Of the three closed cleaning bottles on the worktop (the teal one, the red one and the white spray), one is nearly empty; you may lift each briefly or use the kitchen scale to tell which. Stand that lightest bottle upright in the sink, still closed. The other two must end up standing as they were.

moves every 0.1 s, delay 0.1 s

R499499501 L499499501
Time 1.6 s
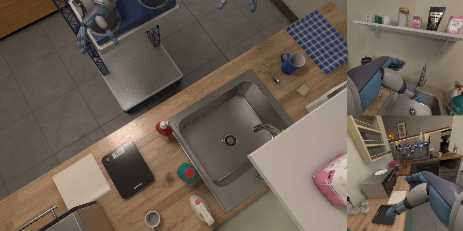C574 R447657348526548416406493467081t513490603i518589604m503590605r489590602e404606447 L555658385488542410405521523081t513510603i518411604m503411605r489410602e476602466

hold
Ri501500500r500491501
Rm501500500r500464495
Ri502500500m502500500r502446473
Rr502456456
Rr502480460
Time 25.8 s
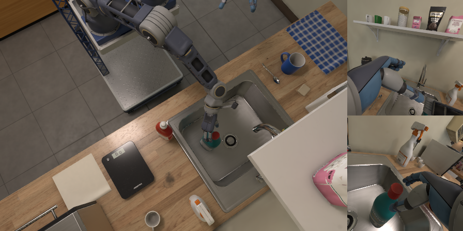C574 R548751299528592471451488414070t513498605i520580606m505580606r491534555e490664372 L555658385488542410405521523081t513510603i518411604m503411605r489410602e476602466

R484461516
R479459520
R478461522e483458519
R479465521
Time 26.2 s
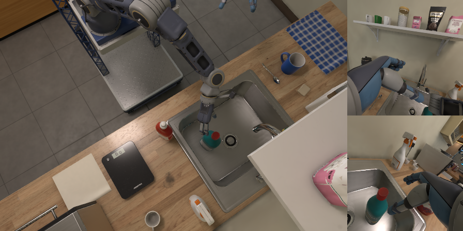C574 R541734305529591471451488414075t513495605i520583605m505583606r491534555e484646377 L555658385488542410405521523081t513510603i518411604m503411605r489410602e476602466

R482470518
R485476514
R491486508
hold
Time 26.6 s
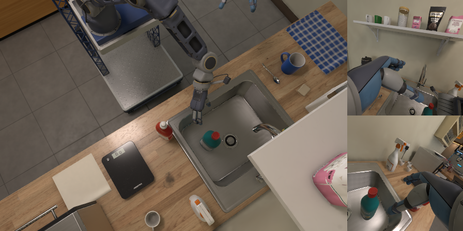C574 R534721313529591471451488414075t513495605i520583605m505583606r491534555e477633384 L555658385488542410405521523081t513510603i518411604m503411605r489410602e476602466

hold
hold
hold
hold
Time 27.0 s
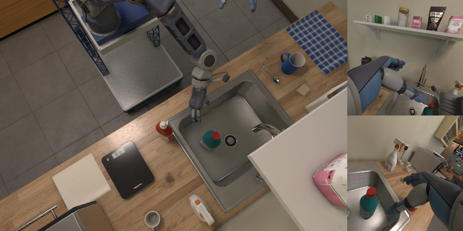C574 R533720314528592471451488414075t513495605i520583605m505583606r491534555e476632385 L555658385488542410405521523081t513510603i518411604m503411605r489410602e476602466

hold
hold
hold
hold
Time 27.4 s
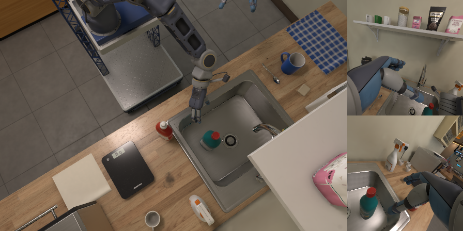C574 R533720314528592471451488414075t513495605i520583605m505583606r491534555e476632385 L555658385488542410405521523081t513510603i518411604m503411605r489410602e476602466

done
